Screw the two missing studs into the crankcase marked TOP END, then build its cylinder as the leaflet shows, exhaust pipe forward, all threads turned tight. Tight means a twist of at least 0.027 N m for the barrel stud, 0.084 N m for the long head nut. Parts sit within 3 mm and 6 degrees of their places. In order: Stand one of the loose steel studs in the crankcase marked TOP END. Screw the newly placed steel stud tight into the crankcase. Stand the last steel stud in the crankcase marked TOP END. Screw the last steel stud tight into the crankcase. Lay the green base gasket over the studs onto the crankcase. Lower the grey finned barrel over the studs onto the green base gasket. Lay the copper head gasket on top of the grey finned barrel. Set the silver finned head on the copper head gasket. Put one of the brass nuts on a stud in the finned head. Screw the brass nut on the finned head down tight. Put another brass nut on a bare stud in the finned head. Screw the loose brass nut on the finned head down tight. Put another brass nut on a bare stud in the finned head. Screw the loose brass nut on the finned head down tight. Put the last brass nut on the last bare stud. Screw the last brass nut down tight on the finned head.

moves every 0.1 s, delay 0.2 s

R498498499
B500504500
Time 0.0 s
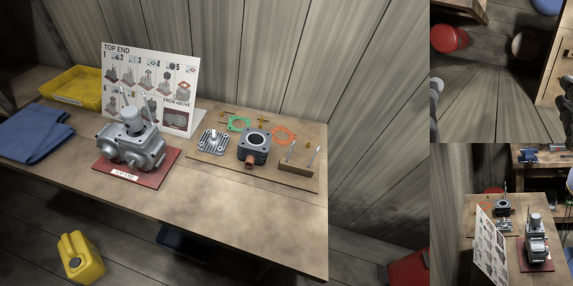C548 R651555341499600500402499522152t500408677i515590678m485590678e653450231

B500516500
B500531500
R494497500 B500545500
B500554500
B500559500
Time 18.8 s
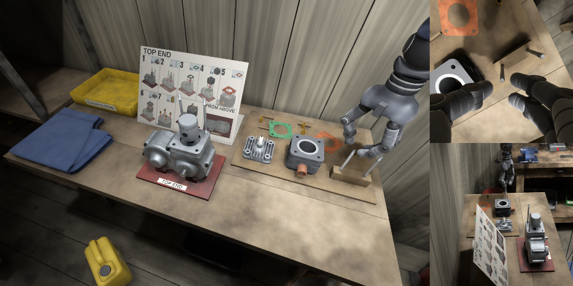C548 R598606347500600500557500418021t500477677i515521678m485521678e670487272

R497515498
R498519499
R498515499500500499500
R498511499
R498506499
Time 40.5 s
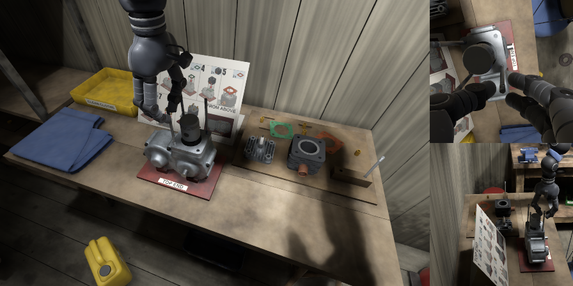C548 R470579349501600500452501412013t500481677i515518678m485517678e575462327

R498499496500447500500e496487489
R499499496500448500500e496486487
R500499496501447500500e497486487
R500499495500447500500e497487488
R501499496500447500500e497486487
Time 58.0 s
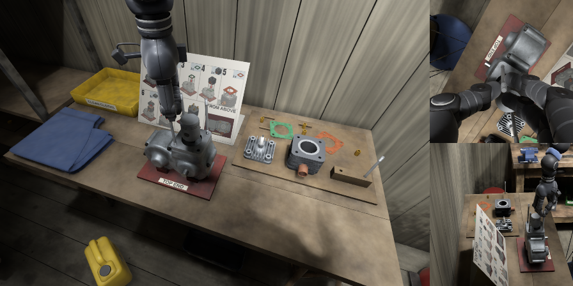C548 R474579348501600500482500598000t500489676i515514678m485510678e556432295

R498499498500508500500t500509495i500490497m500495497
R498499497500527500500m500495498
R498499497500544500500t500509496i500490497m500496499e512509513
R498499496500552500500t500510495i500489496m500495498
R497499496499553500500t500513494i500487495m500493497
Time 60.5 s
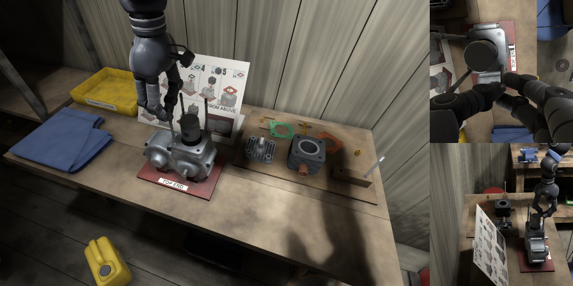C548 R470579349500600500445500417000t500492675i515510678m485503675e575461326

R502500499500552500500e507515510
R502500498500551500500
R502500497500550500500e506513509
R502501497499550500500t500515493i500485493
R502500497499550500500e505513508
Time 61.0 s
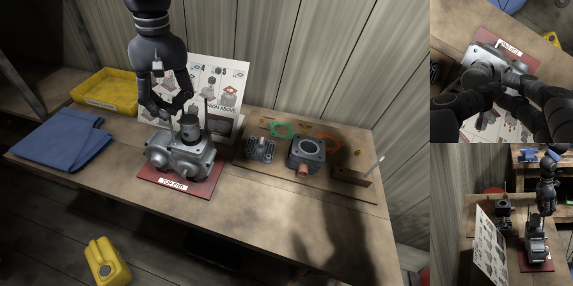C548 R472579350500600500400500495000t500492675i515511678m485503675e578468331

R501500497500550499500t500510496i500490496m500496498
R501500496500550499500t500502499i500497499m500499499
R500500496500548500500t500499500i500501500m500501500e504512507
R500501497500534500500t500497500i500502500m500502500
Rt500496500i500503500m500503500
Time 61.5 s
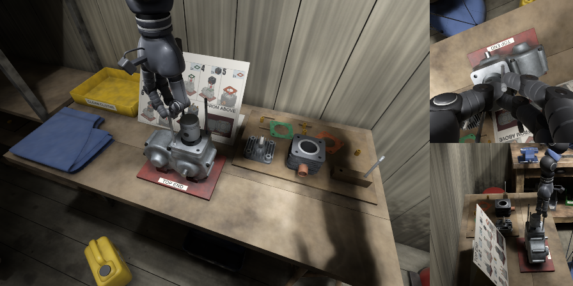C548 R473579349500600500434500575000t500492675i515512678m485503675e580474335

R499500499500503499500t500494500i500504500m500507501
Rt500493501i500505500m500509502
Rm500509502
R498499499500497500500t500496501i500501500m500507502
R498499500500482500500
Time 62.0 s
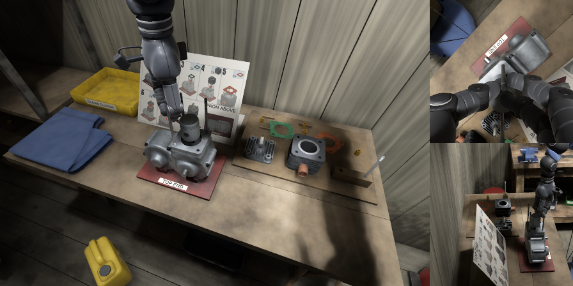C548 R473579348501600500460500592005t500485676i515517678m485510676e581476336

R497499501500463500500m500503501
R497499502500452500500e498490494
R497499502500450500500t500499500
R496499501500450500500e497488493
R496499501500450500500e496489493
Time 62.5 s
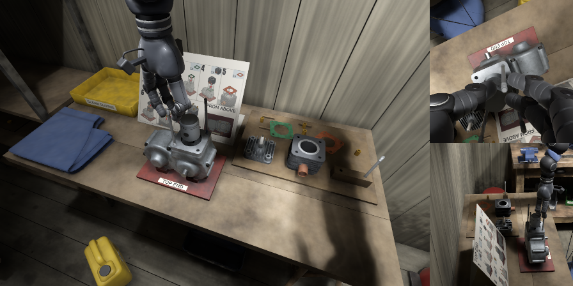C548 R473579349501600500425501566013t500482676i515518678m485517678e580473335

R496499501501450500500e496488492
R495499500501450501500e496489492
R495499498500449500500e495488492
R495499498500448500500e494488492
R495499498500448500500e494488492
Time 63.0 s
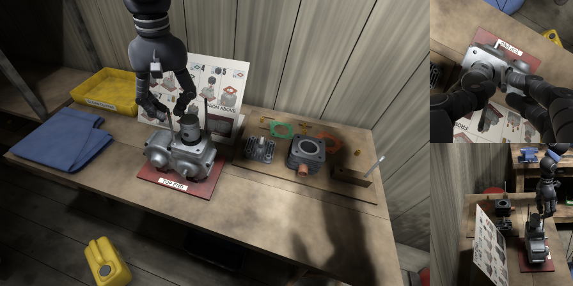C548 R472579350500600500402500482013t500481676i515518678m485517678e577467331

R496499498500448500500e494488491
R496498497501448500500e495487490
R497499496501447500500e495487489
R498499496500448500500e495487489
R498499495500448500500e495487489
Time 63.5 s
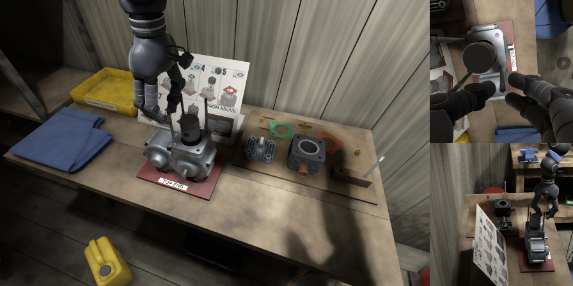C548 R470579349501600500457500410013t500481676i515518678m485517678e573460325

R498498496500448500500e496487489
R499499496500448500500e496487488
R500499496500448500500e496487487
R501499496501448500500e496487487
R501499496501448500500e496487487
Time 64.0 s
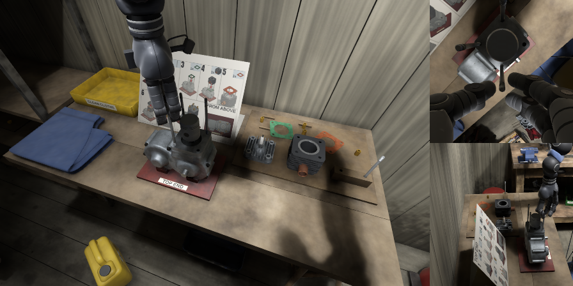C548 R470579347501600500547499412013t500481676i515518678m485517678e570452319

R501499497500448500500e495487487
R501499498500448500500
R501499498500448500500e495488486
R502499499500448500500
R502499499500448500500e494487485
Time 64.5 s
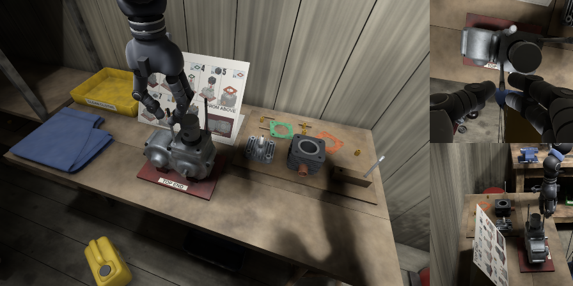C548 R471579346501600500599499487013t500481676i515518678m485517678e567445311

R502499500500448500500
R502499501500448500500t500504500i500496500m500496500
R501499501500449500500t500505500i500495500m500495500e491489486
R501499502501448500500i500495500
R500498502501447500500t500505500i500495500m500495500
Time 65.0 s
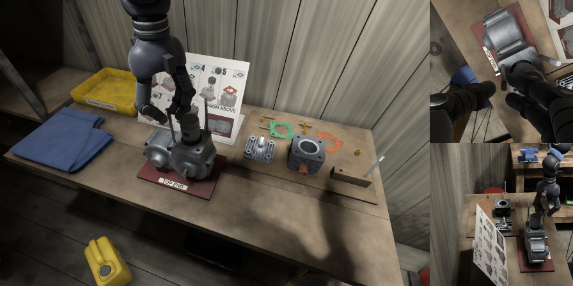C548 R473579346501600500569499572013t500481676i515517678m485517678e563438304

R500498502500448500500t500505500i500494500m500495500e488490487
R500499502500457500500i500499499m500495500
R499499500500477500500t500500499i500498499m500499500
Rt500504498i500494497m500498498
Rt500510495i500488496m500493496
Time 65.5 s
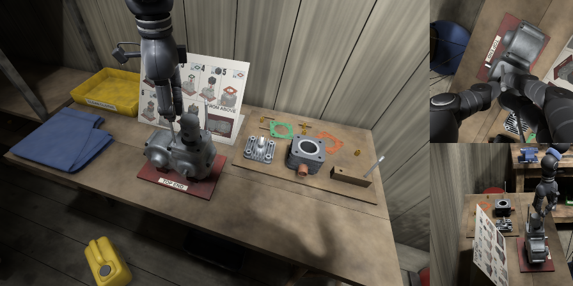C548 R474579348501600500487500599000t500489677i515513679m485509678e557432296

hold
R499499498500509500500t500506498i500492497m500497499
R498499497500529500500i500492497
R498499497500545500500t500506497i500491496m500498499e512510514
R498499496500552500500t500508497i500489496m500496499
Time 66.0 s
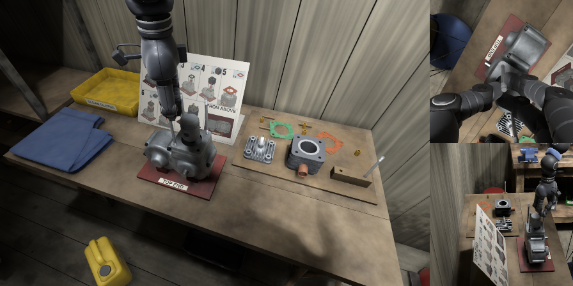C548 R474580348501600500486500599000t500491675i515512678m485505676e557432296

R497499496500552500500t500511495i500487495m500494498e512512516
R497500497499552500500t500513494i500486494m500493497e511512517
R497500497499552500500t500514493i500484493m500492496
R496499497500553500500t500515492m500492496
R496500498500553500500t500516492i500483493m500491496e508514517
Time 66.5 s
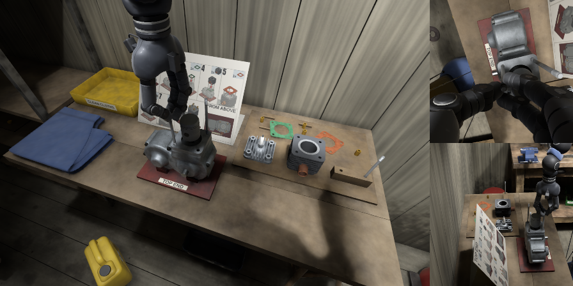C548 R473579346500600500567500574000t500492675i515511678m485504676e563438303

R497500498500552500500e506514516
R496499499499552500500
R496500500499552500500e506516517
R497500500499552500500e504515516
R497500500500552499500
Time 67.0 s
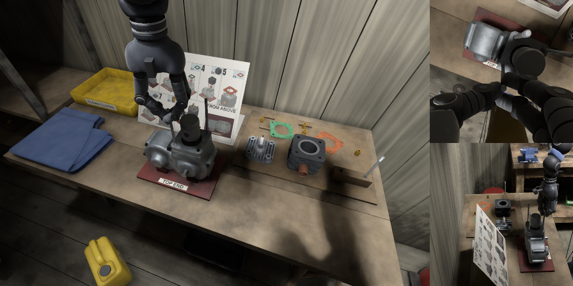C548 R471579346500600500599500490000t500492675i515511678m485503675e568445311

R498500501500552499500
R498500501500553500500e506517515
R499500501499552500500
R499500501499553500500e506516514
R500501501500552500500
